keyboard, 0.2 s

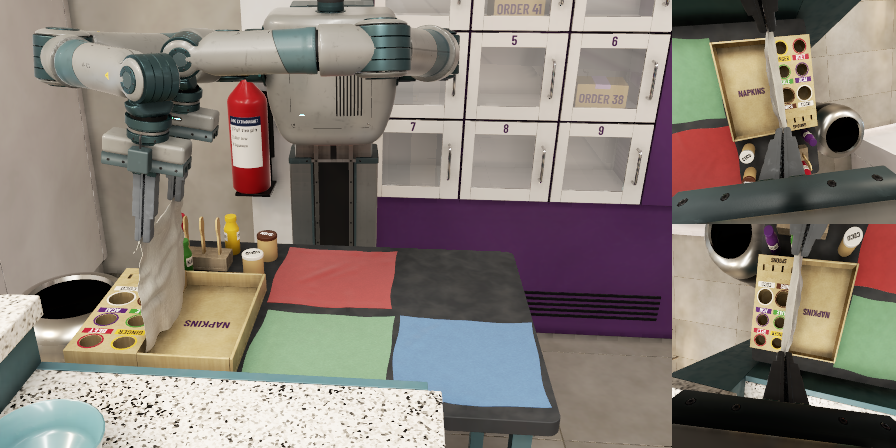R -317 492 1055, -15 99 2, 98 15 -9, 2. L -301 491 1228, -16 99 2, -98 -16 9, 2. Base. Camera 731, 0 41 91, 100 1 0

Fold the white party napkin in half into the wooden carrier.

R> d9 f11 x2 L> d8 f12 s1 x2
